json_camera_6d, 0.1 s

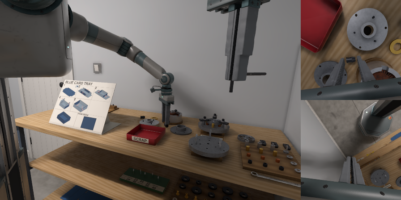R 156 -48 315, -1 98 21, -42 -20 89, 4. L 93 129 1058, -1 98 21, -30 -21 93, 40. Base. Camera 390, 1 -98 -21
{"right": {"position": [0.156, -0.048, 0.315], "rotation": [-0.909, 0.076, -0.410, -0.417, -0.198, 0.887], "gripper": 0.004}, "left": {"position": [0.093, 0.129, 1.058], "rotation": [-0.954, 0.056, -0.295, -0.300, -0.207, 0.931], "gripper": 0.040}, "base": [0.000, 0.000, 0.000]}

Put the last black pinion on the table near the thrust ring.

{"right": {"position": [0.155, -0.048, 0.315], "rotation": [-0.909, 0.076, -0.410, -0.417, -0.197, 0.887], "gripper": 0.000}, "left": {"position": [0.095, 0.082, 1.051], "rotation": [-0.967, 0.044, -0.250, -0.254, -0.209, 0.944], "gripper": 0.040}, "base": [0.000, 0.000, 0.000]}
